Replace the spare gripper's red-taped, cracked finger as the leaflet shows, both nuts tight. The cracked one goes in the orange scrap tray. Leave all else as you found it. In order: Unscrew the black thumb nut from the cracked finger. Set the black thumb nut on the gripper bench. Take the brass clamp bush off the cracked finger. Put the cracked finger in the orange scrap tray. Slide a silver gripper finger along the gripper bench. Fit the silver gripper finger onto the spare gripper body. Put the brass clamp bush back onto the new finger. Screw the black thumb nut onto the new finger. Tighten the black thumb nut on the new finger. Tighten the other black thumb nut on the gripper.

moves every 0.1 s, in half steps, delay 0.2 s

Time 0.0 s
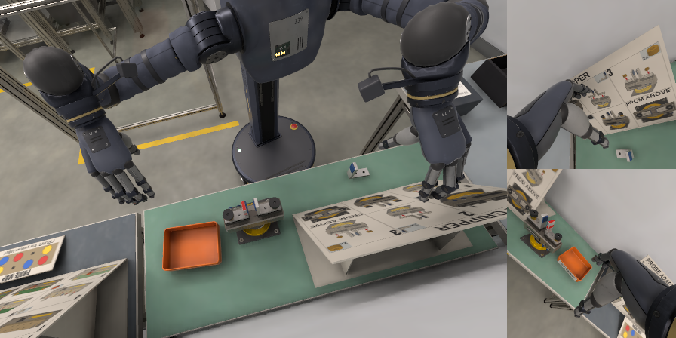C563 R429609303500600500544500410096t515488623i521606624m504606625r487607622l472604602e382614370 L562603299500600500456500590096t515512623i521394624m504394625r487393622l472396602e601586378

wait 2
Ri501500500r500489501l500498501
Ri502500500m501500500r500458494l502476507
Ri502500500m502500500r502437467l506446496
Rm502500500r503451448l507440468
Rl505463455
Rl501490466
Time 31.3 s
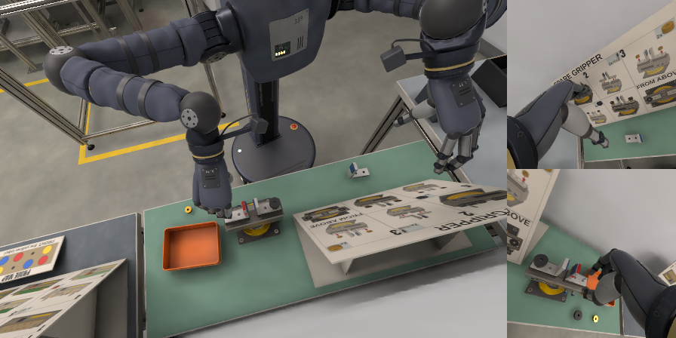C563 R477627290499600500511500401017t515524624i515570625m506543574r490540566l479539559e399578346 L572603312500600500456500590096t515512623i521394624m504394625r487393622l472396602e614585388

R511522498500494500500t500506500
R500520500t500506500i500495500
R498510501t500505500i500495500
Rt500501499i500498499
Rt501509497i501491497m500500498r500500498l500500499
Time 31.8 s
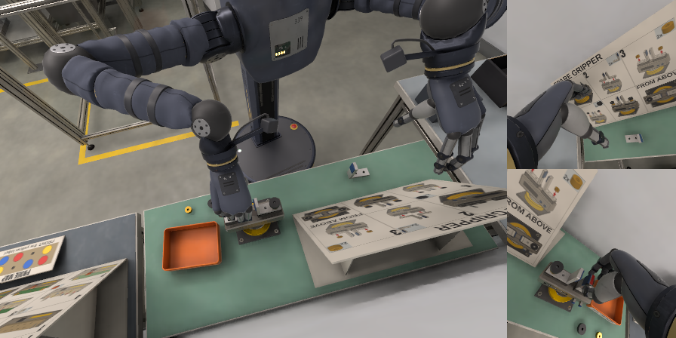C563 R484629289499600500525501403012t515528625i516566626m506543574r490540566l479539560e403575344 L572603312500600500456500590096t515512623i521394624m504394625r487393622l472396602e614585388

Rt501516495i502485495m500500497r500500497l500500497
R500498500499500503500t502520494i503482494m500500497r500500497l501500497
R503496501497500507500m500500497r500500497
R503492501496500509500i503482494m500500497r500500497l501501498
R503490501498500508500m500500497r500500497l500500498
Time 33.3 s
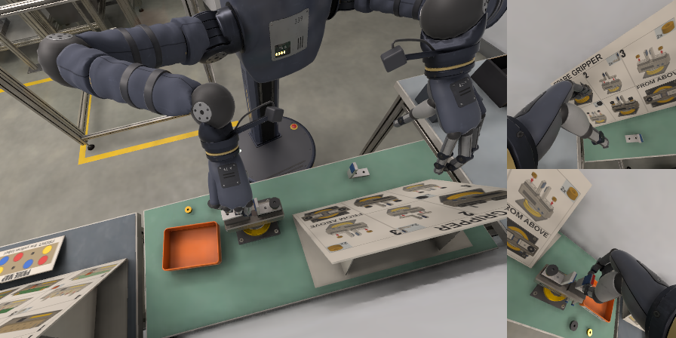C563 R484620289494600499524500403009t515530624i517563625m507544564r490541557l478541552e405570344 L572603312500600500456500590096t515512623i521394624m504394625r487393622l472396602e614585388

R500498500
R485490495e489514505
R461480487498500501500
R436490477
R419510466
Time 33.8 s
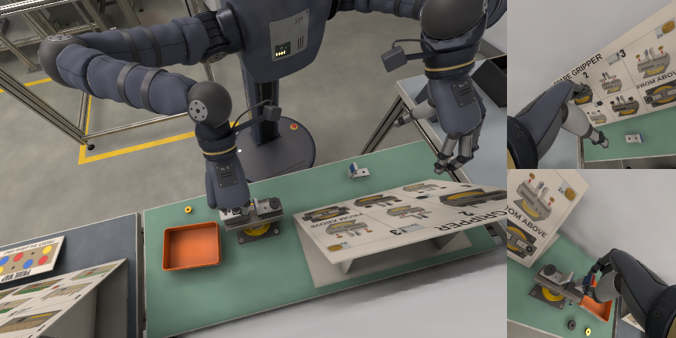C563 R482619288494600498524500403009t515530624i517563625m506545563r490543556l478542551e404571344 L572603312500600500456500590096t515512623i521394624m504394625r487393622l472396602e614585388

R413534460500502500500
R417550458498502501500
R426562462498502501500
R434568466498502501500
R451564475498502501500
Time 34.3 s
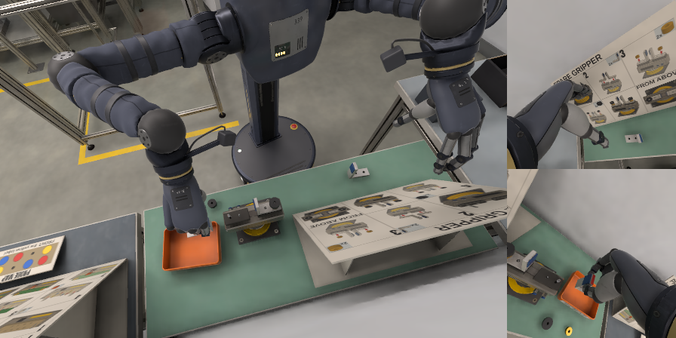C563 R461626278493600498523499403009t515530624i517563625m506545563r490543556l478542551e394584351 L572603312500600500456500590096t515512623i521394624m504394625r487393622l472396602e614586388

R467554481
R482536490
hold
R500500500498500501500t503519494
hold
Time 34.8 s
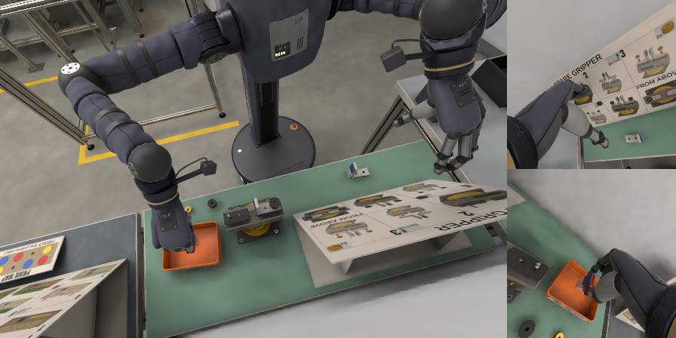C563 R450640273493600497522499403009t515530624i517563625m506545563r490543556l478542551e390593354 L572603312500600500456500590096t515512623i521394624m504394625r487393622l472396602e614586388

R501500502
R501518502
R501544502
R501554502
R501546502
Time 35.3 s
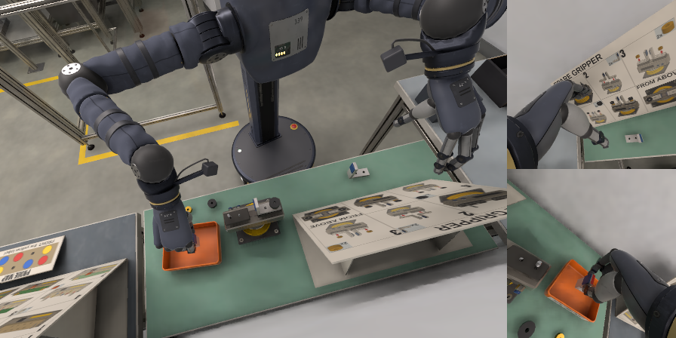C563 R451642273493600497523498403009t516530624i517563625m506545563r490543556l478542551e390594354 L572603312500600500456500590096t515512623i521394624m504394625r487393622l472396602e614586388

R501532502
R501520502t502517495i501484495
R501510502t501508498i500493498
R500504500t500499500i501500500
Rt500498500i502501500
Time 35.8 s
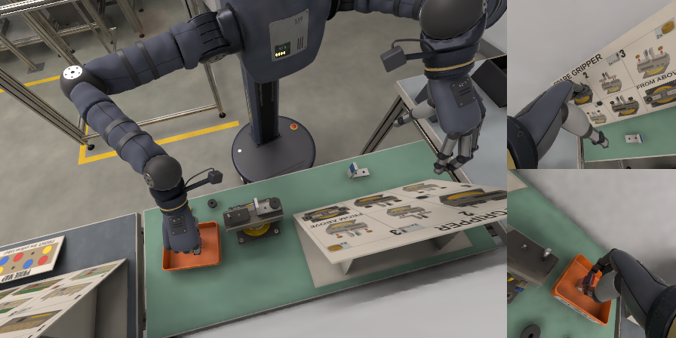C563 R451652273493600497522498403009t516530624i516564625m507545563r490543556l478542551e390595354 L572603312500600500456500590096t515512623i521394624m504394625r487393622l472396602e614586388

Rt500497500i501502500
Rt500496500i500503500
Rt499495500i499505500m500499504r500499502l500499502
Rm500498507r500499504l500499503
Ri499503500m500498507r500497505l501497504
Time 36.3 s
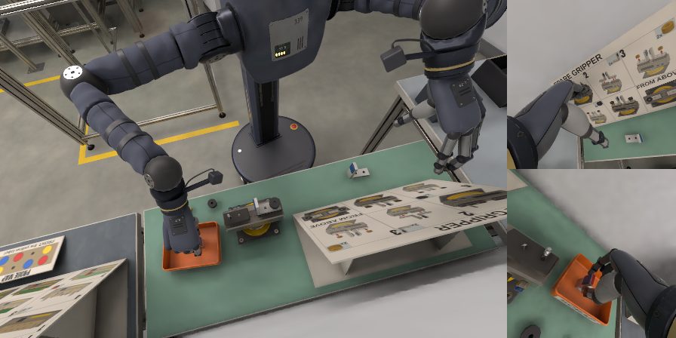C563 R451652273493600497523498403015t516526624i517567625m507545563r490543556l478542551e390595354 L572603312500600500456500590096t515512623i521394624m504394625r487393622l472396602e614586388

Ri499501500m500500506r500498506l501499505
Rm500501505r500500504
Rr500501503l500500503
Rr500500502
hold
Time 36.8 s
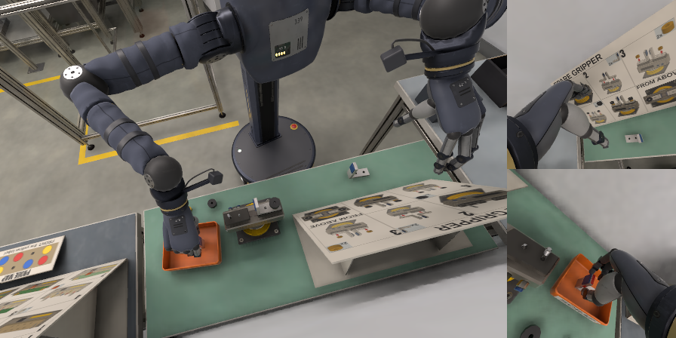C563 R451652273493600497523498403019t515523624i515571625m507543573r490541564l479539558e390595354 L572603312500600500456500590096t515512623i521394624m504394625r487393622l472396602e614586388

Rr500499501l500500501
Rr500500501
Lm500503500
Li498500500m500520498r500513502l500503502
Li496500500m500547483r500540494l502524507
Li495500500m502555459r502561468l506556494
Lm502537455r503549450l507560465
Li498500500m502514469r502522455l504536454
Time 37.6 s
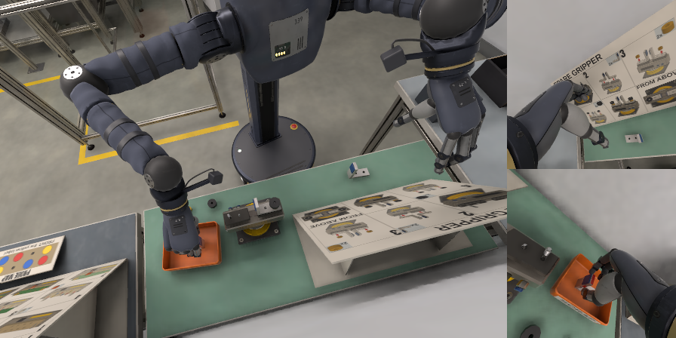C563 R451652273493600497523498403020t515523624i515571625m507543574r490540566l478539560e390595354 L572603312500600500456500590090t515512623i519394624m504419621r487412623l472404606e614586388

Lr501504477l501507468
Ll500499487
Lt500499500i500502500m500500499r500500497l501499495
R499484503 L494518506500504500500t500490501i500510501
R498462504 L487544513500508500500t500486501i500513501
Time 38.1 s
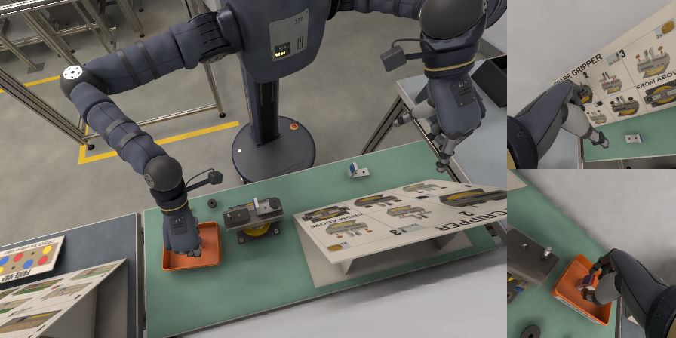C563 R451652273493600497523498403020t515523624i515571625m507543574r490540566l478539560e390595354 L572603312500600500456500590072t515512623i515395624m506457575r490460568l478461563e614586388

R485440517502500496500 L480568520500514500500t500485501i500515501
R469428534503498493500 L476582525500518500500t500487500i500514500
R454430551503498493500e472570549 L472590527500518500500t500487500i500513500
R445436559503498493500e478578552 L471590528500518500500t500487500i500512500
R446452556504498495500 L472590527500518500500t500488500i500511500
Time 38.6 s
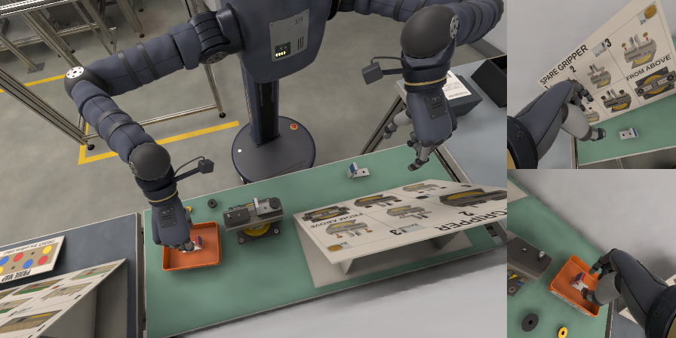C563 R448641277495600498523499403020t515523624i515571625m507543574r490540566l478539560e387601358 L568616316500600500465500594044t515495624i515414625m506457575r490460566l479461560e618594389

R456464547504498495500 L474588526501518502500t500491500i500505500e511548514
R472480530 L477576524501516502500t500498500i500503500e512538516
R487492513 L481562519500512500500t500498500
L488538510500508500500t500498499i500504499m500500499l500500499
R500500500 L495516503t500499500i499500500
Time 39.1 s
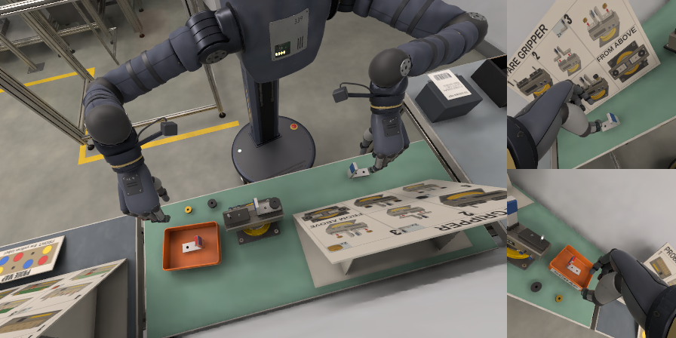C563 R436629290501600499524499403020t515523624i515571625m507543574r490540566l478539560e383617369 L561639323500600500480500598022t515479624i516427625m506457575r490460566l479461560e622606393

Lt500496499i500504499
Lt500501500i500499500m500500501
Lt500501500
L499508503
L497524502
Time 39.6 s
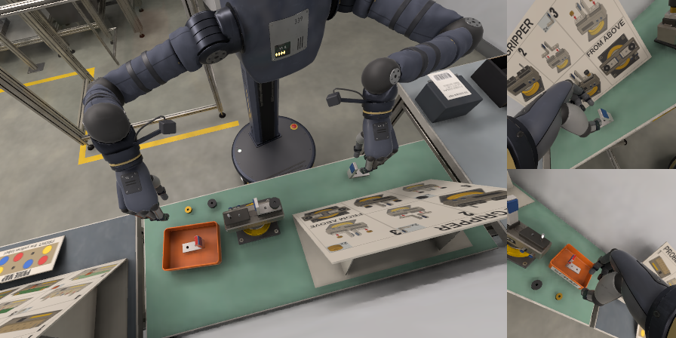C563 R436629290500600500524500403020t515523624i515571625m507543574r490540566l478539560e383617369 L559644324500600500484500599019t515477624i515430625m506457574r490460566l479461559e622609394

L497530502
L498528501t500499500
L501526502t500491500i500508500
L501524502t500490501i500510501
L500516500t500499500i499500500
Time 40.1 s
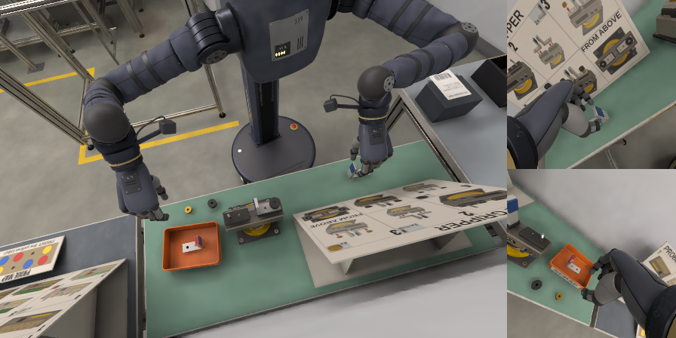C563 R436629290500600500524500403020t515523624i515571625m507543574r490540566l478539560e383617369 L559650325500600500484500599019t515477624i515429625m506457575r490460566l479461559e622612394

Lt500494498i500505498m500500498r500500499
Lt501487496i502512496m500500497r500500497l500500498
Lt502479494i503520494m500500497l501500497
Lt502481494m500500497r500500497
L500492500m500500497r500500497l501499497
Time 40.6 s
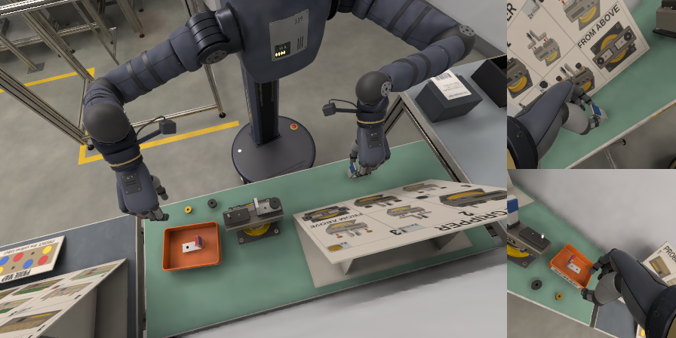C563 R436629290500600500524500403020t515523624i515571625m507543574r490540566l478539560e383617369 L559653325500600500484500599009t515470624i516436625m506457572r490460564l479461558e622614395

L497484499500504500500m500500497r500500497
L489482498499514498500m500500497r500500497l500500498
L481484496499528498500m500500497r500499497l500500498
L474490493499534498500e501486497
L473494491499536498500m500500497r500499498l500499498e497492495
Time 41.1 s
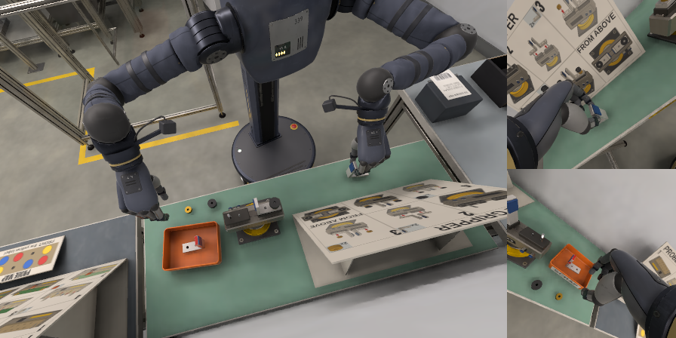C563 R436629290500600500524500403020t515523624i515571625m507543574r490540566l478539560e383617369 L557650324501600500491500600008t515469624i515436625m506456568r490460560l479460554e622613394

L471496492500536500500e493496493
L470496493500536500500
L470496493499538498500m500499498r500499499l500499499
L471498492499538498500
L471498492499536498500
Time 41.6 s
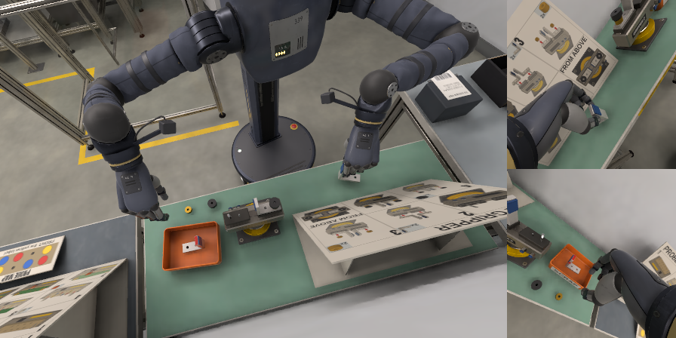C563 R436629290500600500524500403020t515523624i515571625m507543574r490540566l478539560e383617369 L550649322502600499524500597008t515469624i515436625m507456564r490459557l478459552e621611393

L471500492499536498500r499499499
L471500492499536498500
L471500492499536498500
L471500492499536498500
L470502493498536501500
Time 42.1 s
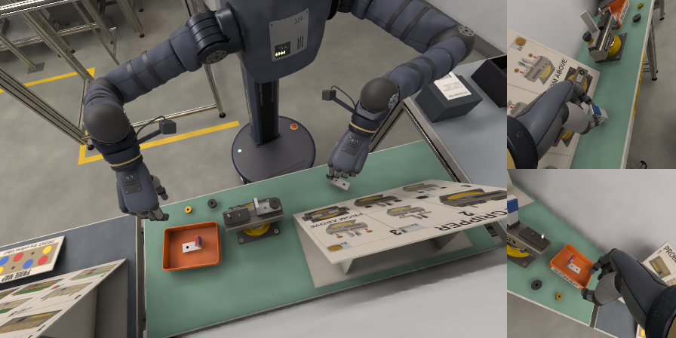C563 R436629290500600500524500403020t515523624i515571625m507543574r490540566l478539560e383617369 L543649320504600498553500585009t515469624i515436625m507455563r490458556l478458551e618612390

L472504494498536501500
L472504494497536499500
L474506493499536498500
L477510493499534498500e480500484
L485514495497522499500e486504490
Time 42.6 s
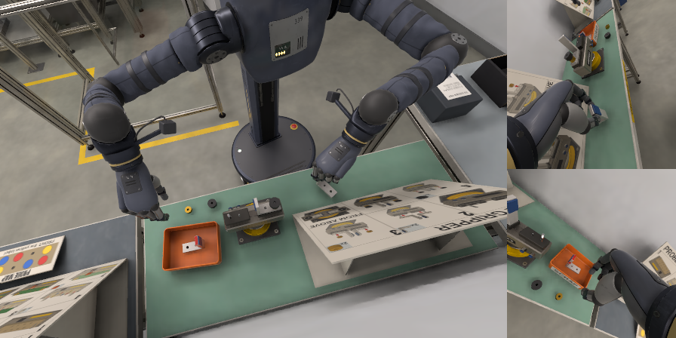C563 R436629290500600500524500403020t515523624i515571625m507543574r490540566l478539560e383617369 L534650318503600495580500560009t515469624i515436625m507455563r490458556l478458551e613613386

L494516499t501484495i503516495r500499500
L499512503500502500500t500493498i501507498
Lt500501500i500499500r500501500
Lt500502500i499498500r500501500
L500500500t500503500i500497500
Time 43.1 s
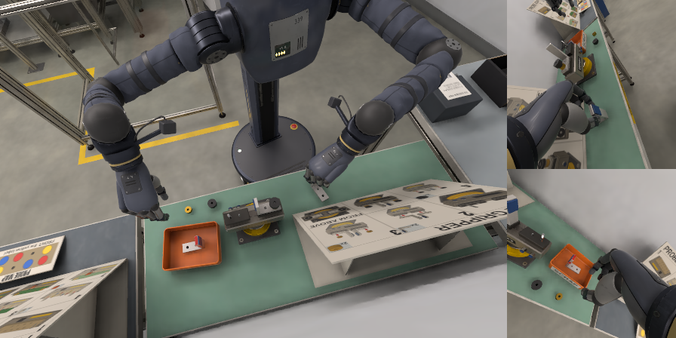C563 R436629290500600500524500403020t515523624i515571625m507543574r490540566l478539560e383617369 L532653317503600494587500549009t515470624i515435625m507455563r490457556l478458551e610615383

Lt500503500i500497500
Lt500505500i500496500m500501504r500501502l500501502
Lm500500506r500501506l500501503
Lt500503500m500500506l501503504
Lm500500506l501501505
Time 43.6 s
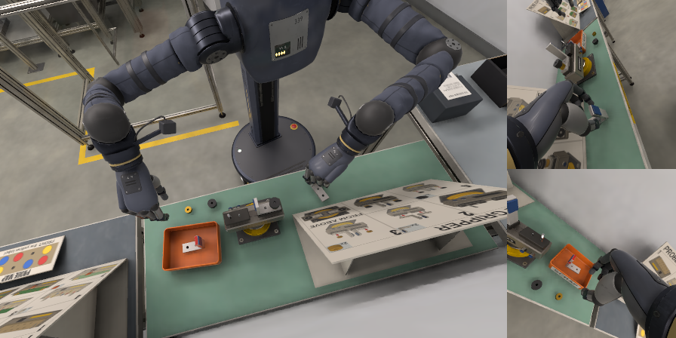C563 R436629290500600500524500403020t515523624i515571625m507543574r490540566l478539560e383617369 L532653317503600494587500549017t515475624i515430625m507456565r490459558l478459552e610615383

Lm500501505r500500502
Lr500500502l500499503
Lm500500502r500500502l500500502
Lr500500502
Lr500500502
hold
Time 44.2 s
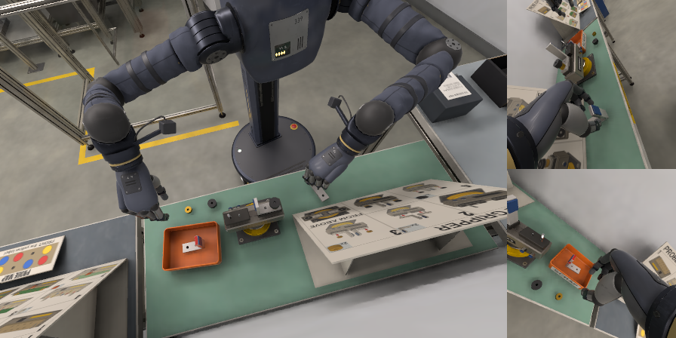C563 R436629290500600500524500403020t515523624i515571625m507543574r490540566l478539560e383617369 L532653317503600494587500549019t515477624i515429625m507457573r490459564l478460559e610615383

R508482502500490500500 L499484503500494500500
R520462506500478500500 L498462504500488500500
R541456512500468500500 L498446511501478502500
R560468519500462500500 L496440519501468502500
R572482520500460500500 L493438526501464502500
R576494523500460500500 L490440530503462501500
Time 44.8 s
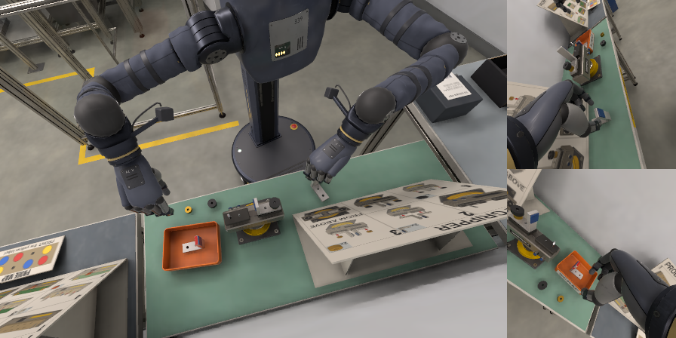C563 R442622292500600500541500409020t515523624i515571625m507543574r490540566l478539560e384613366 L531645319503600495581500559019t515477624i515429625m507457574r490459566l478461559e610611383

R576502523500460500500 L489442531503462501500
R575508521500460500500 L487442532501462502500e499450498
R575512521501462497500 L488442534501462502500e492448495
R576514523501462497500 L489442535501462502500e491446496
R576518523499460498500 L489444535501462502500
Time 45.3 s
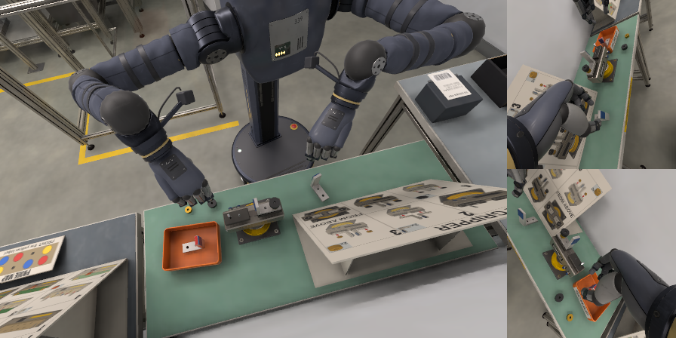C563 R460622297499600500569501427020t515523624i515571625m507543574r490540566l478539560e385603360 L529631326503600497558500581019t515477624i515429625m507457574r490459566l478461559e611599383

R575520521500460500500 L489446535501462502500
R575520521502460499500 L488444536501462502500
R575520521501460497500 L488444536501464502500
R573522522501462497500e539458461 L489446538503464501500
R573522522499462498500e546464457 L489446538501462502500e471432502
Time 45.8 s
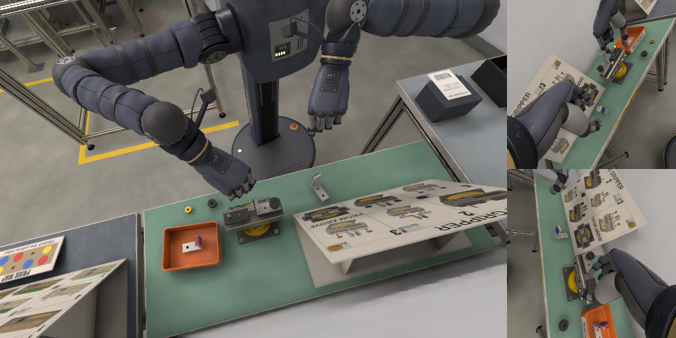C563 R482627303499600500592501460020t515523624i515571625m507543574r490540566l478539560e391588353 L525614336502600498523501597019t515477624i515429625m507457574r490459566l478461559e607586382

R574524519499460498500e551466453 L489446538501462502500e470410517
R574524519499460498500 L489446538501462502500e467396530
R573524522502460499500 L488448536501464502500e465396539
R573524522502460499500 L489450535501466502500e464410540
R573526522499462498500e571482455 L492466524501476502500e474444526
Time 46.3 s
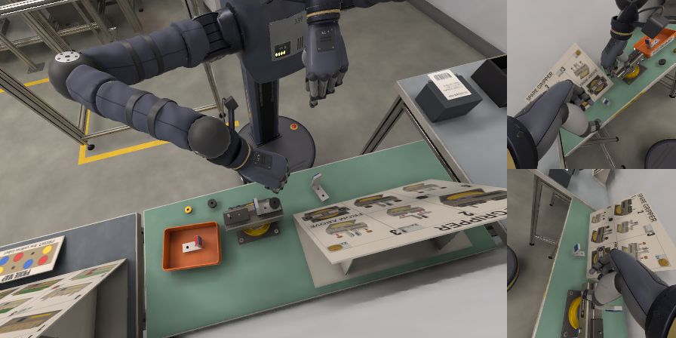C563 R501633309499600500600501495020t515523624i515571625m507543574r490540566l478539560e404578341 L522600346501600500489501599019t515477624i515429625m507457574r490459566l478461559e600565385

R572528520499462498500e575484457 L496486509
R573528518500460500500e579494457
R574528519502460499500e580508458
R569528520501464497500
R561524518499468498500
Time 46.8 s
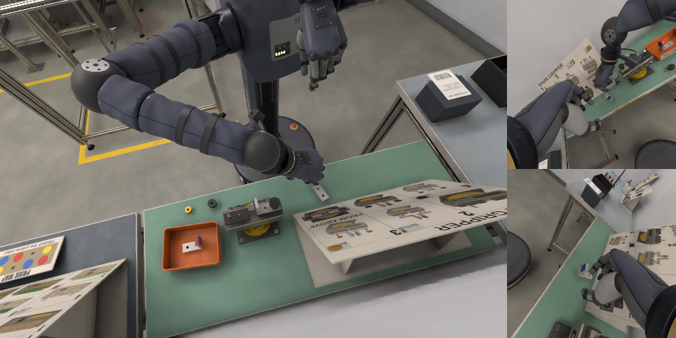C563 R521640314499600500595501531020t515523624i515571625m507543574r490540566l478539560e424573329 L521594350500600500475500597019t515477624i515429625m507457574r490459566l478461559e594552390

R541516512500478500500
R516506506500490500500
hold
R498498501
R500500500
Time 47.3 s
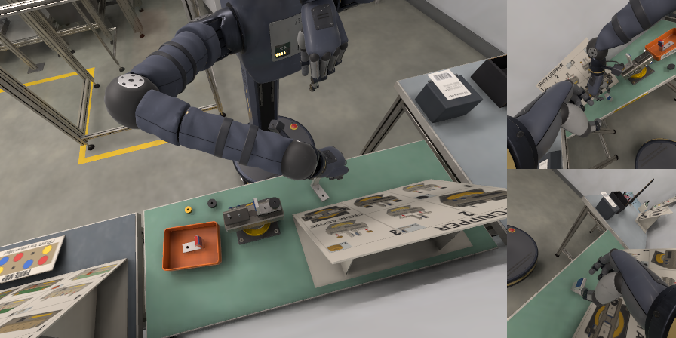C563 R532644317499600500587500550020t515523624i515571625m507543574r490540566l478539560e439577322 L521594350500600500475500597019t515477624i515429625m507457574r490459566l478461559e594553391

R500510500500498500500
R498526501500496500500e505504497
R498532501e508502497
R498528501t500501500i500498500e508500497
R501524502t500505500i500495500e508500497
